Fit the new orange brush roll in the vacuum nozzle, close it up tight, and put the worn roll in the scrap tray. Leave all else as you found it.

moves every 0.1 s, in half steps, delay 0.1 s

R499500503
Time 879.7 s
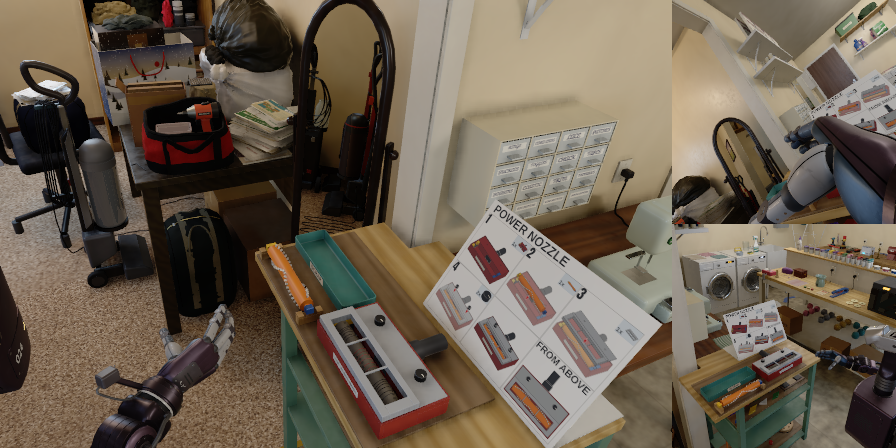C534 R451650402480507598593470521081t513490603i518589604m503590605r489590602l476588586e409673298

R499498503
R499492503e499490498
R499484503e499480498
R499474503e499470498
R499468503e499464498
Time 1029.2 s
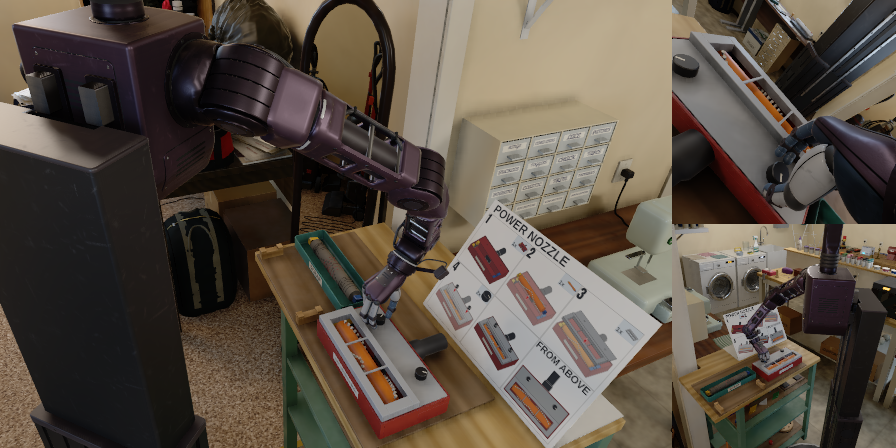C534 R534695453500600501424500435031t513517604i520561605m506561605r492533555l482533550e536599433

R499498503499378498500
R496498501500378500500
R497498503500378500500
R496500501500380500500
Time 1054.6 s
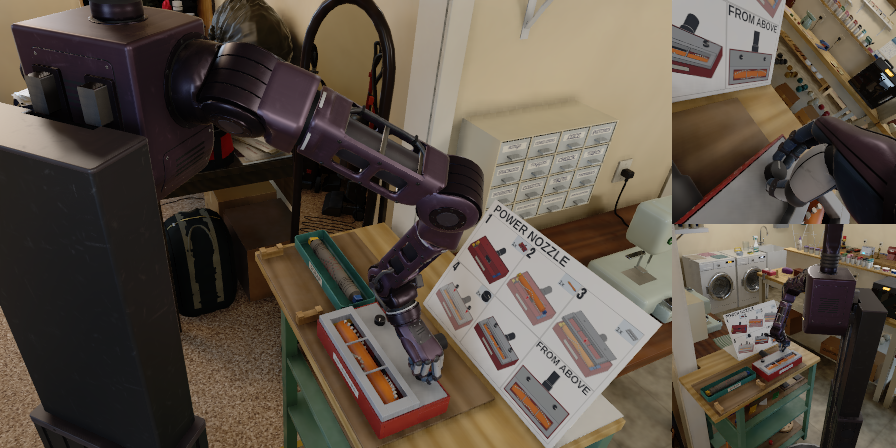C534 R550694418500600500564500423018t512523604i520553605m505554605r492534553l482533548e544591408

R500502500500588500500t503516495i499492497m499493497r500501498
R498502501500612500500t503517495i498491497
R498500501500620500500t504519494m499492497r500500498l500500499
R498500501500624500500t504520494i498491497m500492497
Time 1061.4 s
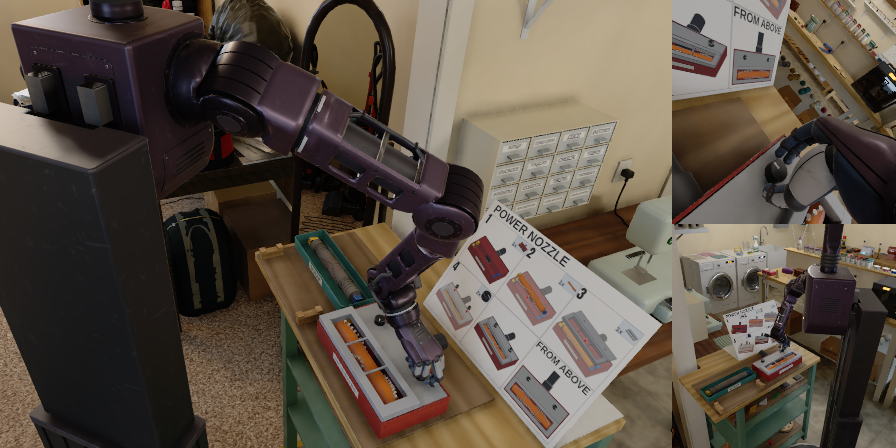C534 R550695417500600500568500426031t513517604i520561606m505561605r492534555l483532550e543593405

R498498501500500500500
hold
hold
R500500500500502500500t500504501i500494500m500496501
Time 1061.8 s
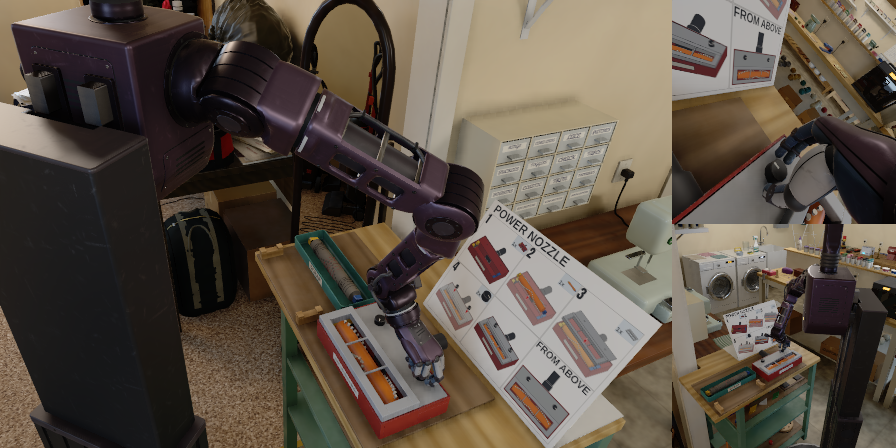C534 R550695417500600500568500426031t513517604i520561606m505561605r492534555l483532550e543593405

hold
R498498501500502500500t500504500i500494499m500496500
R498498501500504500500t500506500i500496500m500495500
R498498501500506500500t501513496i499493498m500494497l500500499
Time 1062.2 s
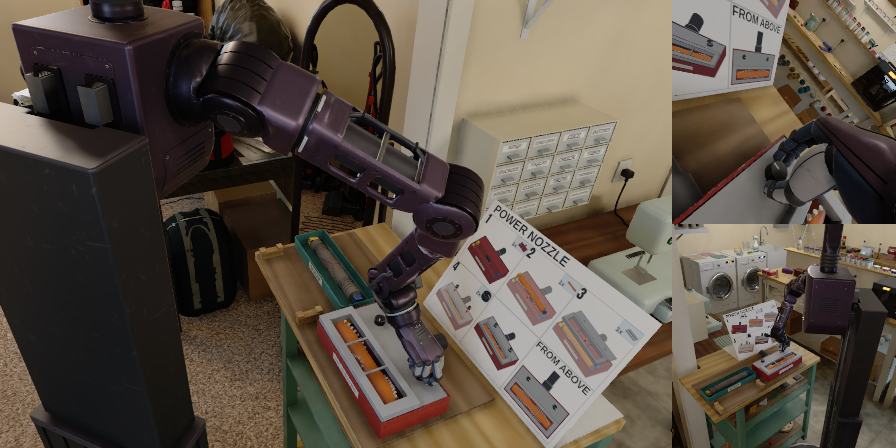C534 R550695417500600500567500426022t513521605i520555605m505557605r492534555l483532550e543593405

R498500501500510500500t503530488i498484495m499486494r500500498l500500498
R498500501500524500500t504533484i498483493m499485493
R498498501500542500500t503529487i498484494m499487495r500500497l501500498
R499498498499574498500t503528488l501500498
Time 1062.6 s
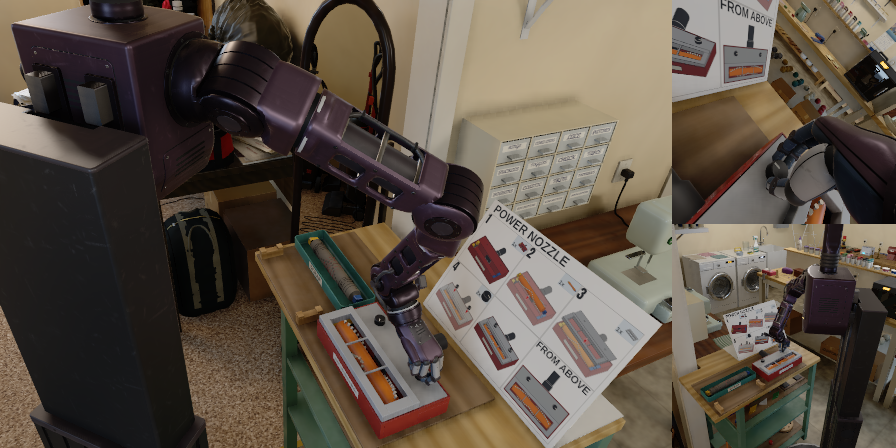C534 R550695418500600500558500418016t513525604i521553605m505554604r492534553l482533548e543593405

R499498498499600498500t503525490i497486495m500488495r500500498
R499498498500618500500t504521492i497489496m500491496r500500498l500500498
R497498499500620500500t504518494i497491497m500493497r500500498l500500498
R497498499500622500500t504515496i498492498m500494498r500500498
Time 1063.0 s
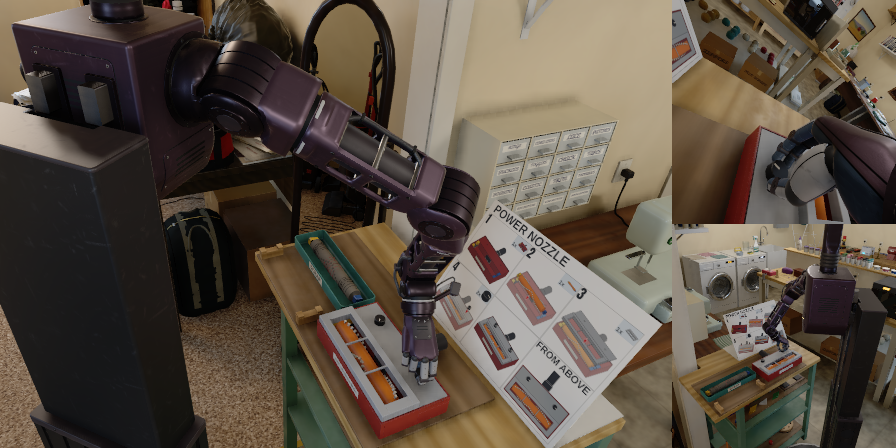C534 R550695418500600500494500400016t512524604i520552605m505554605r492534551l483533546e542595407

R498500501500624500500t503511497i499494498m500496499r500500498l500500498
R498500501500624500500t502509498i499495498m500497499r500500498l500501498
R498500501500622500500t502508498m500498499r499501498l500501499
R498500501500622500500t502509498m500496499
